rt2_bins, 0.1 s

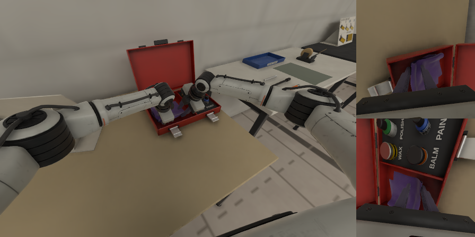R 658 -182 34, 43 21 -88, -86 -20 -47, 36. L 633 -70 33, 48 0 -88, 86 20 47, 36. Base. Head -15 45. Camera 149 -22 503, 69 -19 -70, -26 -96 0

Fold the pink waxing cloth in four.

0 125 127 133 128 128 128 183 125 127 133 128 128 128 184 128 128 128 128 128
